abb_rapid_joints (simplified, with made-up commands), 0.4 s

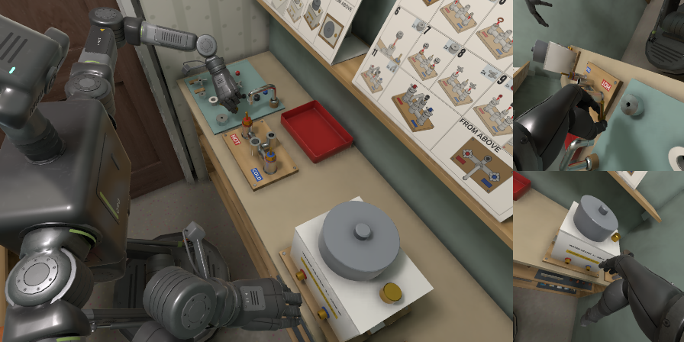R joints 88 82 -58 138 -102 87 -125, 361 -293 237, 0 0 -100, 100 0 0, 96, tips 15 -12 123, 21 106 124, 4 106 125, -13 107 122, -28 104 102. L joints 80 93 -89 105 128 -54 -104, 388 403 73, 39 -1 -92, 1 100 0, 5, tips 15 -32 124, 16 -59 125, 7 -45 62, -10 -42 56, -22 -42 51. Torso joints 255. Base. Camera 347 -406 834, 8 56 -82, 99 -17 -2
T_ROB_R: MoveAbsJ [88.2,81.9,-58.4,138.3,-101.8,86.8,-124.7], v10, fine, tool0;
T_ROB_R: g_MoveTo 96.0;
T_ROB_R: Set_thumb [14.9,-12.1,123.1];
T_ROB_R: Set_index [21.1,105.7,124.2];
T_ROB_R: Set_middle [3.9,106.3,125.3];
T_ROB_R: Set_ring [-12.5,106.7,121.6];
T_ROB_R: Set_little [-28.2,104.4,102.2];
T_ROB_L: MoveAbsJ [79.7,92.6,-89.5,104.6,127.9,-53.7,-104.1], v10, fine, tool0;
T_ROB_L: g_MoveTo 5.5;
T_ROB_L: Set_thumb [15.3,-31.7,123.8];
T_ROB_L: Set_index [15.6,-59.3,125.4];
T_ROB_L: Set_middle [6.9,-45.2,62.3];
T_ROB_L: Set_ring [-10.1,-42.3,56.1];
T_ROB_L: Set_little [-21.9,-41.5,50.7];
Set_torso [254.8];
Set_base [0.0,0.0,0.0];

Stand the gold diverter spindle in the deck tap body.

T_ROB_R: Set_thumb [14.9,-12.0,123.1];
T_ROB_L: MoveAbsJ [81.5,89.0,-85.5,101.1,123.1,-62.5,-81.3], v50, fine, tool0;
T_ROB_L: g_MoveTo 0.0;
T_ROB_L: Set_thumb [16.6,-45.5,119.8];
T_ROB_L: Set_index [17.6,-45.4,120.5];
T_ROB_L: Set_middle [6.9,-45.2,62.2];
T_ROB_L: Set_ring [-10.2,-42.5,56.0];
T_ROB_L: Set_little [-21.4,-41.0,50.9];
